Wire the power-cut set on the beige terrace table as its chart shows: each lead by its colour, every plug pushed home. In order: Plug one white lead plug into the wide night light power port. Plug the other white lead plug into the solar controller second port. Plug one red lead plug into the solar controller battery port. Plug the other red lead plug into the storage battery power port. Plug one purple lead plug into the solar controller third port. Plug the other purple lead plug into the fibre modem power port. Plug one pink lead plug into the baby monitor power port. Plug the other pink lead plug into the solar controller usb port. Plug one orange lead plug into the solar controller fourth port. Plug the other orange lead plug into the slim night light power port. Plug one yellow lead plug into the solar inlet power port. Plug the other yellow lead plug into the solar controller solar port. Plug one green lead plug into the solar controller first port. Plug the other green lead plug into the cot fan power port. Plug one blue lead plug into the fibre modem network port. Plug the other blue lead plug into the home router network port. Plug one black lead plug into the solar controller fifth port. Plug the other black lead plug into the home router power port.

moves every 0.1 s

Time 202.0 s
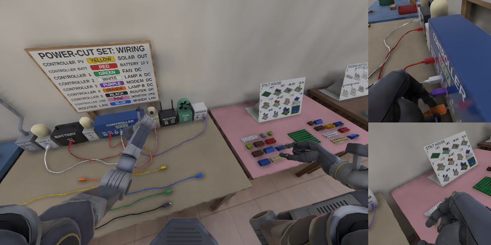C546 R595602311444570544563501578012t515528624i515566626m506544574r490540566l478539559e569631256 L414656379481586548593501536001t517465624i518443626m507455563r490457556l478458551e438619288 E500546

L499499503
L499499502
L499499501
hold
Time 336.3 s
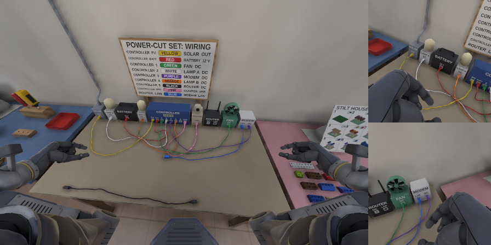C546 R595602311444569545563500578009t515529624i515564626m506543574r490540566l479539559e572632254 L404602312557570544562500421011t515472625i515435626m506457574r490460566l478461560e435631259 E500546

B498551549
B499544542
B499537535
B500529528
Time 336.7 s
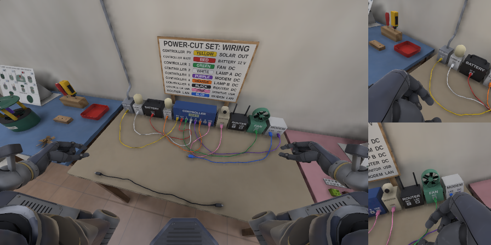C546 R595602311444570545563500578009t515529624i515564626m506543574r490540566l479539559e571632255 L404602312557569544562500421011t515472625i515435626m506457574r490460566l478461560e433631258 E500546

B500520520
B500511511
hold
hold
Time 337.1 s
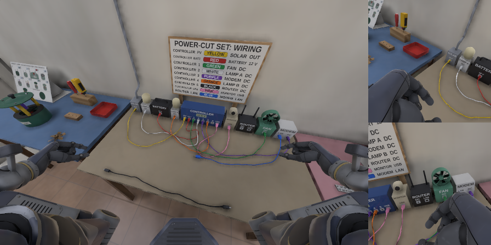C546 R595602311444569545563500578009t515529624i515564626m506543574r490540566l479539559e568632256 L404602312557569544562500421011t515472625i515435626m506457574r490460566l478461560e431632258 E500546

hold
hold
hold
hold
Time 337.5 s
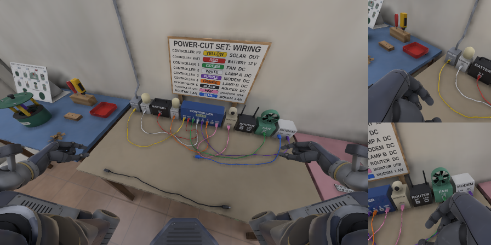C546 R595602311444569545563500578009t515529624i515564626m506543574r490540566l479539559e568632256 L404602312557570544562500421011t515472625i515435626m506457574r490460566l478461560e431631257 E500546

hold
R491507503500499500500t500499500i500501500
R480514507499497499500
R469520511499495498500
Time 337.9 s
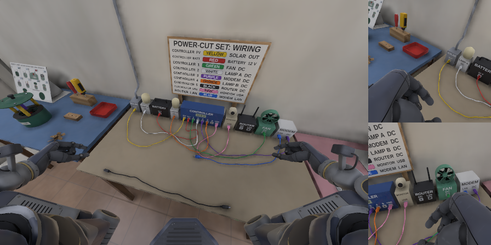C546 R589606314443570543560500580010t515529624i515565626m506543574r490540566l479539559e564633253 L404602312557570544562500421011t515472625i515435626m506457574r490460566l478461560e431631258 E500546

R463524514499494498500
R460526515499494498500
R459526516498493497500
R459526516498492497500
